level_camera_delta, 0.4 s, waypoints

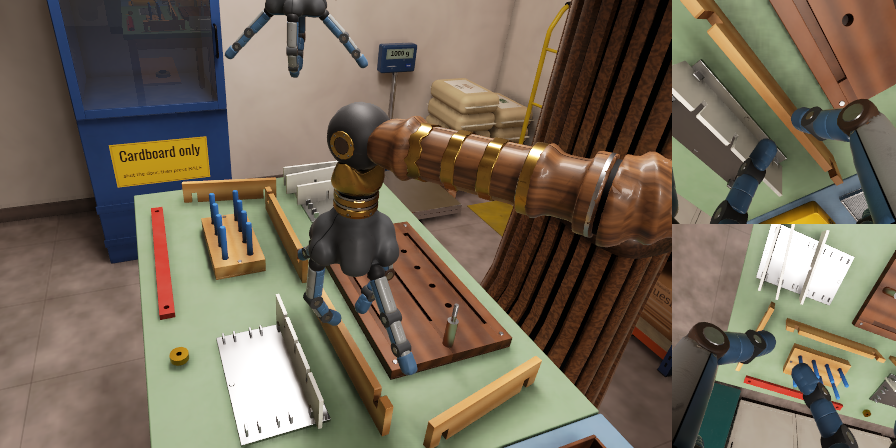R -74 295 1109, 0 100 0, -7 0 -100, 30, tips 0 -25 179, 146 0 157, 0 25 179, -146 0 158. L 44 515 571, 1 100 0, 85 -1 53, 28, tips 0 24 179, 142 0 161, 0 -24 179, -144 0 160. Base. Camera 1475, 3 53 84, 100 -5 0

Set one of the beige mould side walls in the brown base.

R500500500t500500500i501500500m500500499r500500500 L499549500500498501501t500500500i504500496m500500500r497500497 B500500500
